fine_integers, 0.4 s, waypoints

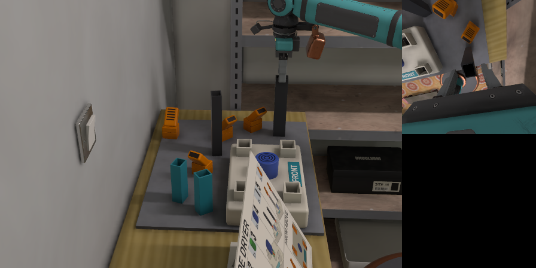R 441 -394 219, 0 0 -100, -26 -97 0, 55. Base. Camera 892 1083 873, -12 -86 -49, -99 15 -2
44124,-39374,21897,31144,-4056,14,5534,0,0,0

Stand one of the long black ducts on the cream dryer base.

44101,-39340,17914,31134,-4057,37,5534,-3,-37,0
